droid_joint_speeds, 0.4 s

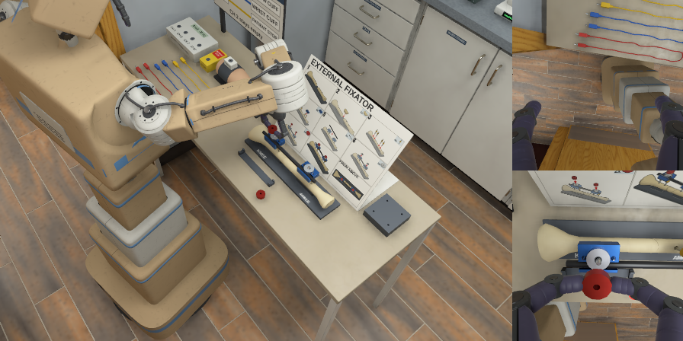R joints 113 45 -125 108 -67 9 -107, 374 -335 143, 0 0 -100, -22 -98 0, 22, tips 0 -21 129, 0 18 130. L joints 146 41 -118 127 -75 39 -100, 298 281 327, 0 0 -100, 0 -100 0, 126, tips 0 75 146, 0 -74 147. Torso joints 589. Base. Camera -338 -888 1215, 43 38 -82, 66 -76 0

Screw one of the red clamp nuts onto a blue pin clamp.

[-0.08, 0.04, -0.01, -0.04, 0.11, -0.15, -0.06, 0.94, 0.000, 0.000, 0.000, 0.000, 0.000, 0.000, 0.00, 0.00, 0.00, 0.00, 0.00, 0.00, 0.00, 0.00, 0.000, 0.000, 0.000, 0.000, 0.000, 0.000, 0.000, 0.000, 0.000, 0.000]
